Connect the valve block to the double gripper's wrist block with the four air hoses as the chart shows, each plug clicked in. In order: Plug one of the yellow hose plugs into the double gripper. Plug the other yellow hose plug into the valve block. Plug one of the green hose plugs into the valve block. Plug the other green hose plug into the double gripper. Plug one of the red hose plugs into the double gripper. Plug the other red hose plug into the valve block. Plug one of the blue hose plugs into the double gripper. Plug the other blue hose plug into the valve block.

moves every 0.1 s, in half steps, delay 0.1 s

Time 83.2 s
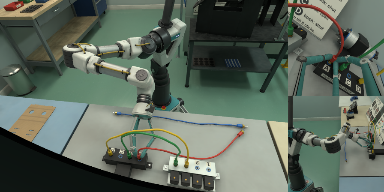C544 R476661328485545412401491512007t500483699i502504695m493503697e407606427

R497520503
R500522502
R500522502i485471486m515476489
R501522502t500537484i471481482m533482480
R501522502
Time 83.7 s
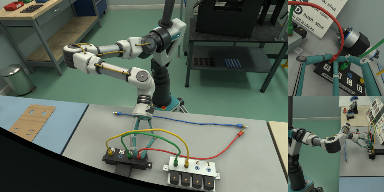C544 R476662328484545412401491513006t500483699i503504696m494503697e407606427

R500516500504500501500
Rt500535485
R498514501t500535485
hold
hold
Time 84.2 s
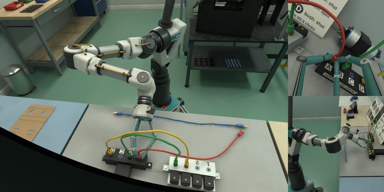C544 R476663328485546412401491513006t500484698i502506696m496505696e408607426

R498504501
R498496501
R498492501
R498490501
R497490503
hold
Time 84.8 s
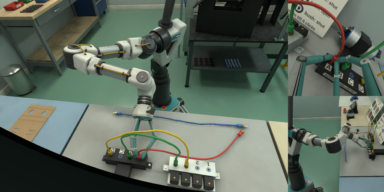C544 R476663328485547413401491513006t500484698i502506695m495505697e408607426

hold
hold
Rt500518494i485489492m517489491
R499494504t500501500i500500501m501500500
R499492506t500499500i501500500m499501500
R501492511m501500500
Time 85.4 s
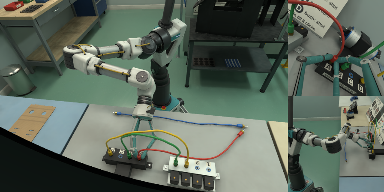C544 R476663328485547413401491513008t500483699i502506696m493505697e408607427

R502486525t500501499i500500499m501500499
R508480541t500500499i501500499m500501499
R520468559503502495500t500498500i502501500m498502500
R541460568509504490500i506502501m495503501
R567454562516512485500i509503503m493503502
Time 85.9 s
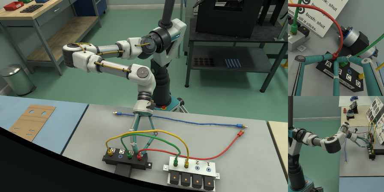C544 R476661332484547413401491513011t500482698i504507695m492506697e407605428

R592452554525516482500t500500501i510502503m493503502
R585462538527516484500i507501502
R564474524521512489500i505500501
R541484517516510494500m499500500
R531488510512508495500m499500500
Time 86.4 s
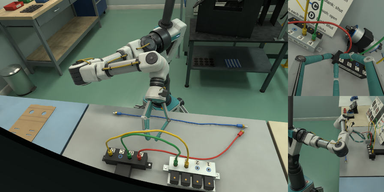C544 R491654343483560422402499520026t500480700i516510699m484510699e416622412

R528492505511506497500
R528494505509506496500e545544462
R527492507509506496500e539516468
R527492507509506496500e533490475
R528492505509506498500e524474479
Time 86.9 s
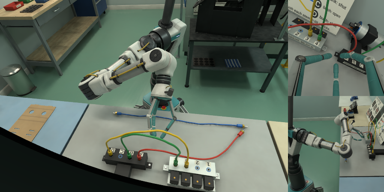C544 R496653344482566427403500524027t500480700i517510699m483510699e426634402

R528492505509504496500e522466485
R526492504509506496500e516460487
R524490504509506496500e515460489
R524490504509506496500e515464489
R526490504511506497500e520470486
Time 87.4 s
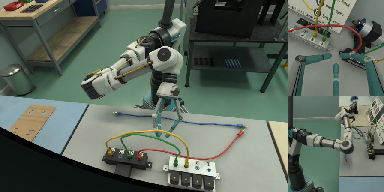C544 R501652345481572433404501528027t500480700i517510699m483510699e431627398

R546490505520510493500e541458475
R575488504534518488500e571438462
R602484505546524483500e596432454
R626486507558532475500e615424454
R646492508566538467500e623426461
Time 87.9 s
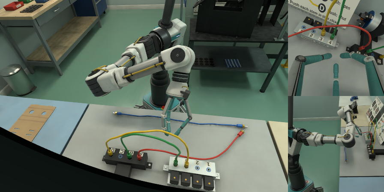C544 R512652346480583447407501536027t500480700i517510699m483510699e442618392

R659498509570542458500e620448466
R665506508572544452500e615478469
R665518508568542449500e600512471
R663528508563542448500
R662538512554538450500
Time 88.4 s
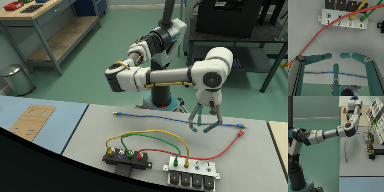C544 R543654351497600495420501561027t500480700i517510699m483510699e465608385

R659546515547534454500
R648552517536526462500
R634554517526520469500
R605546516516512479500
R577536513
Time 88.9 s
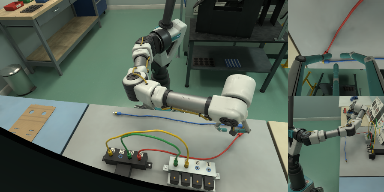C544 R575662355526594523435499576027t500480700i517510699m483510699e480618381

R547522510
hold
hold
hold
hold
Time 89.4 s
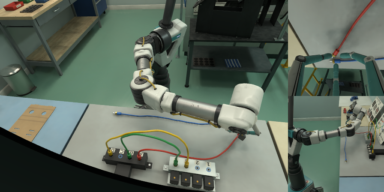C544 R585667356532591525438500578027t500480700i517510699m483510699e486621380

R501504504t500501500m501500500
R502512507
R506524510500498500500
R508534510
R508534510
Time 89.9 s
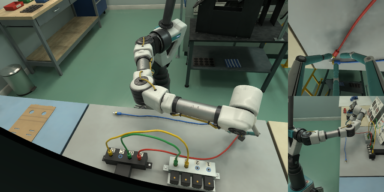C544 R586670357532591525437500578026t500481699i517510699m483510699e486622380

R504532509
R500526506
R501522504
R501516502
R501514504i500500501
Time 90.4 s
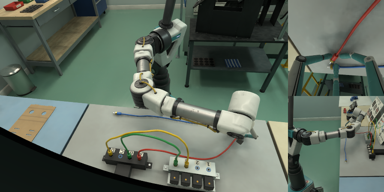C544 R587676358532591525437500578025t500481699i516509698m484510699e485625380

Ri502500502
hold
Rt500503500i503500502m502499500
Rt500505500i501499502m503498500
Rt500505500i501499502m503498500
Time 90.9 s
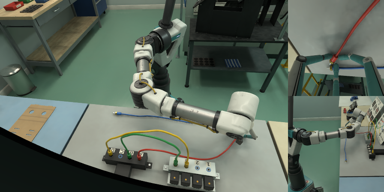C544 R586676358532591525437500578020t500482700i510508697m485509699e485625380

Rt500500499i505501502m503498500
Rt500499499m503498500
Rt500505499i501498501m503498499
Rt500513497i493494498m509494496
Rt500518494i486489495m516490493
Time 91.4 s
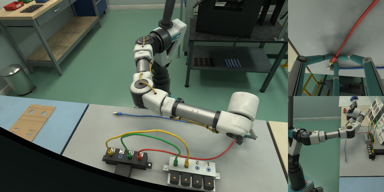C544 R587677358532591525437500578015t500483700i509507697m488508699e485626380

Rt500518494i486488494m516489493
R501500504i488487494m511489495
R501496504i489486494m508488496
R501490504
R499482504
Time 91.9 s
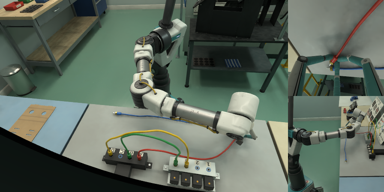C544 R587677358532591525437500578009t500485699i505507697m494507697e485626380

R499470504t500515496i494487496m504490497
R499460504t500512496i497488497m501492498
R501466504
Rt500515495i497489497m500492498
Rt500516495i497489497m500492499
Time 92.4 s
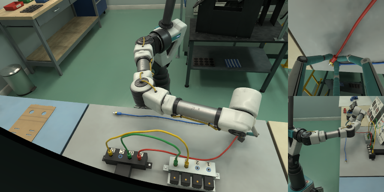C544 R587672358532591525437500578009t500484700i505506697m493506697e486624380

hold
R500496502
hold
R498496501t500519493i495486495m503490497
R490488500497496503500t501526490i486480490m512484493
R478478497492494508500t501528488i484478488m514483491
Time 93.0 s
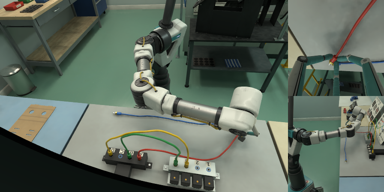C544 R587671358532591526437500578009t500484699i505506697m493506698e486623380

R459458492483488518500t501529488i484478489
R441442489472482528500i485478489m513483492e506438508
R423430485461476540500
R414426481451472546500t501530487i484477488m514481491
R408432479444470550500t501533486i480475486m518479489
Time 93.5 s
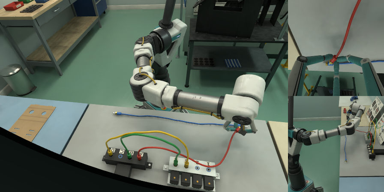C544 R578664355518597516430501572008t500484699i504506696m494505697e486615381

R411440478440470551500t501536484i477473483m521477486
R413452476436470550500i475472481m523476485
R418460475434470548500m522476485
R418472473431468545500i477471482m522476486
R419480471430466540500e447450522
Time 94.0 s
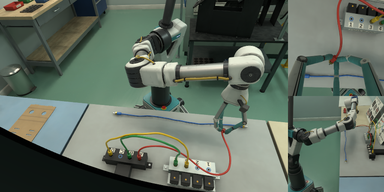C544 R558654347487596477417502555007t500484699i503505696m494505697e483602384

R419488467429466536500m520476486
R421494462430464532500
R421506453432462526500t501533486i482473485m515479489
R423516446435460523500t501527490i490477491m507483495
R429522439444462517500t501527490
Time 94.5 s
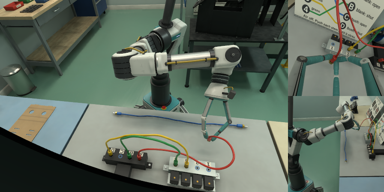C544 R543650338476573436407502536006t500484699i503505696m494504697e469596388

R437526437454468511500t501527490m506483495
R452528438467478506500t501530488m507483494
R465530444478486505500
R478524457
R487516470t501529488i490478491
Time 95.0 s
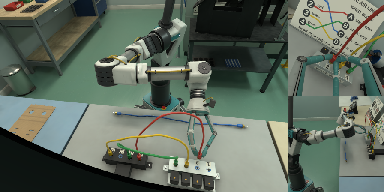C544 R531654324487545412401501515007t500483699i503505696m493504697e452605390

R494508484
R498502493
Rt501530487m506482494
hold
hold
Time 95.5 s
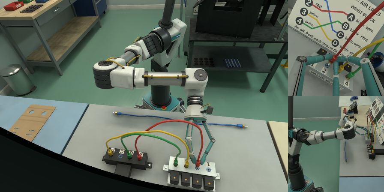C544 R529657318489542410401500513007t500483699i503505696m493504697e450607390

Rt501530488i491478491
hold
hold
R501498502501500502500
R504500501504500507500
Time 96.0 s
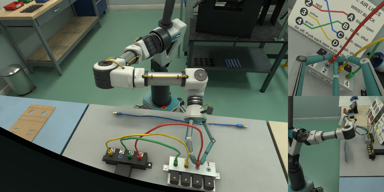C544 R529657318489542410401500512007t500483699i502505696m493503697e450607390

R506502501507500512500
R508506502509500515500
R506508501507500512500
R504510501
R501508502501500504500
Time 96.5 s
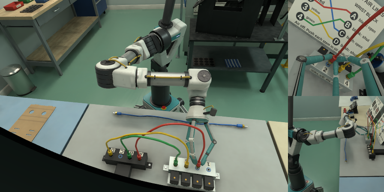C544 R530658318486545412401493512007t500483699i502505696m493503697e453606389

R500506502
R499504504
hold
Rt501531488i489477491m509481493
Rt501534486i486475488m512479491
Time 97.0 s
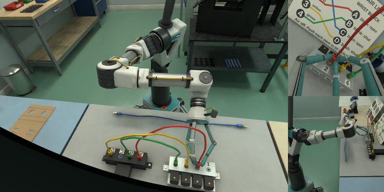C544 R530660318485545412401491512007t500483699i502505696m493504697e454606389

Rt501537484i482473485m516477488
Rt501538483i481472484m518476487
Rt501538483
R500504502t501538483i482471484m517476488
R500508500502500499500
R498512501
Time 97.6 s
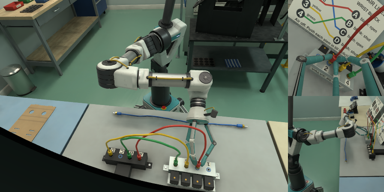C544 R530660318485545412401491512007t500483699i502504695m493503697e454606389

R496518501504500499500t501538483m515476488
R496522501t501538483i483470485m515476489
R496522501
R495522503
R498522501
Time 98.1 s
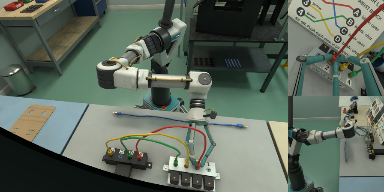C544 R530661318486546412401492512006t500483699i502504695m494503697e453607389

R498522501t501539483m513476490
R500524500t500537485i470481482m532482480
R500524500
R500518500
R498516501
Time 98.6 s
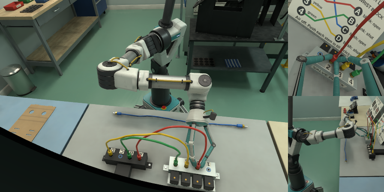C544 R530663318486546412401493512006t500484699i502506696m496505697e454608388

hold
hold
R498506501
R498498501
R498492501
R498490501
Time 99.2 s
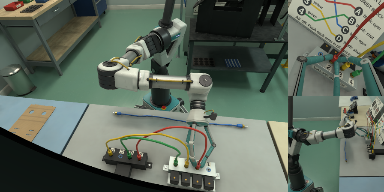C544 R530663318486547413401492512006t500485698i502506696m495505697e454608388

R497490503
hold
R497492503
hold
hold
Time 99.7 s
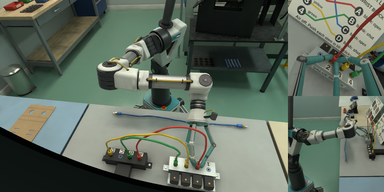C544 R530663318486547413401492512007t500485699i501506695m494505697e453607389

Rt500518493i485489492m517489491
Rt500501500i500500501m501500500
R499494506t500499500i501500500m500501500
R500492510t500499500i502501500m499501500
R503488521t500499499
R503482538t500502499i499500499m501500499
R498472559503498497500t500498500i502501500m498502500
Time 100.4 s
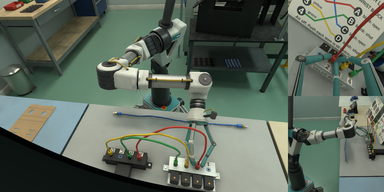C544 R530662319486547413401492512012t500481699i503508696m492506697e453607389

R487464575506494493500i508503502m494503501e463496517
R463456590515486489500t500498501i510503503m493503502
R437452596528476488500i510502503m494502502
R406454596541462492500m496501501
R385458591552448497500i504500501
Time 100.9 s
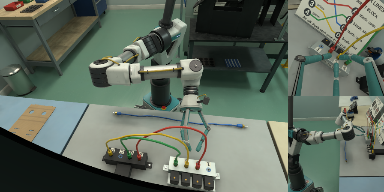C544 R526656333493553416400495506024t500479699i513510699m485509699e442608394

R373464588563438503500
R370470583567430511500m499501500
R373478579569426519500i501500500
R378484577569424528500
R382492576567424535500
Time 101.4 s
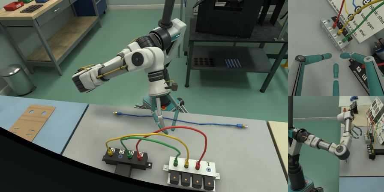C544 R504652351517582446406497466028t500480699i517510699m482510699e415631412

R391498574562426540500
R415500559547442534500
R444500542533462525500
R467500527518478517500
R477502519513484514500
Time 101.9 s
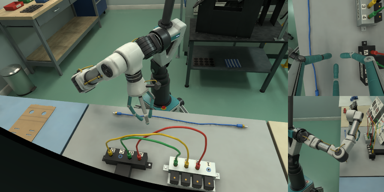C544 R484653366512598486430499429028t500480699i517510699m482510699e413632414

R482502514509488513500
R484502515508488510500
R484500515508488510500
R484500515506488510500e489464520
R484500515506488510500e486458521
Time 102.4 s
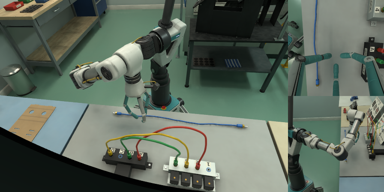C544 R480654369505600494437499423028t500480699i517510699m482510699e412627415

R484500515506488510500e486460521
R484500515506488510500e492462516
R484500515508488508500e495472511
R484500515508490508500e495474511
R469506525510480517500e490458522
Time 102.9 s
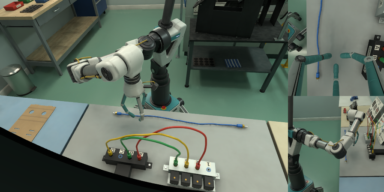C544 R476654372499600499443499418028t500480699i517510699m482510699e410620418

R446516544516468529500e486432538
R424526564521456540500e483398560
R406536578521450547500e484362587
R396544585520452544500e494340608
R399548582516460537500e506340617
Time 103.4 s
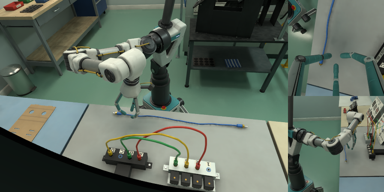C544 R464658380480598507462499408028t500480699i517510699m482510699e408606426

R409546574510472527500e514364609
R430538557506482516500e512410585
R452528542
R471516524
hold
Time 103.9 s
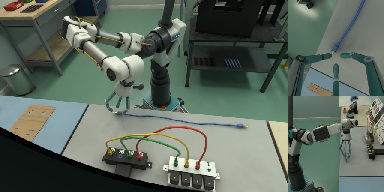C544 R446667393460591508481500402028t500480699i517510699m482510699e409582446

hold
hold
hold
R505502503t500501500i498499500m501499500
R512510503t500505499i493496498m507496498
R518520502t500501500i500499500m501499500
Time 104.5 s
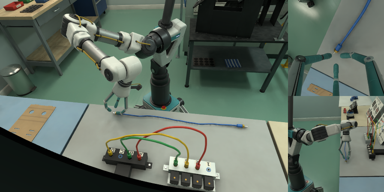C544 R444668394460591508481500402028t500480699i517510699m482510699e409581448

R522528501498502501500
R520532501
R516530502i501501500
R510528502i500501500
R503522503
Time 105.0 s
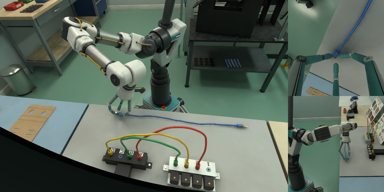C544 R448673394460591507481500402025t500481699i517509699m484509699e410583443

R501518502
R501512502
hold
R499508504i505501502
Ri508501503
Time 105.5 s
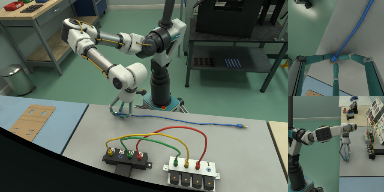C544 R449676394460591507480499402022t500481699i512509697m484509699e410584441

Rt500505500i502499503m504498500
hold
Rt500501500i502499503m504498500
Rt500501500i505500502m501499500
Rt500508497i498495499m508495497
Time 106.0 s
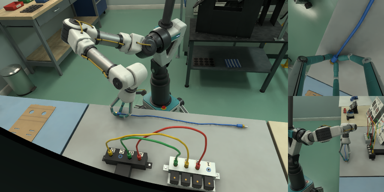C544 R449677394460591507481499402016t500483700i508508697m487508700e410584441

Rt500514495i491491496m515491494
Rt500518494i485488494m519488492
Rt500517494m512489494
R498500501t500516495i489487494m506488496
R498496501
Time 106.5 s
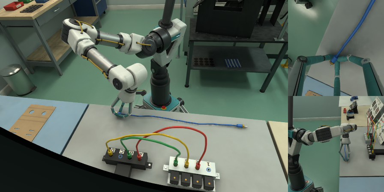C544 R449677394460591507480499402009t500485699i505507697m495507697e410584441

R498492501m506488496
R500486502
R501474504t500514495i494488496m503489497
R501464502t500512497i498490498m500491499
R501464502
